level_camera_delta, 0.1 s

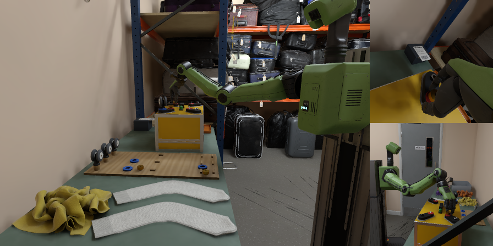R -64 154 1402, 0 100 0, -47 0 89, 15, tips 17 28 124, 16 72 126, 6 44 74, -10 40 66. Base. Camera 391, 0 20 98, 100 0 0

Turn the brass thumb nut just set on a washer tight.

R514499507500504498501t499498500i499497499m500500499r500500500 B500500500
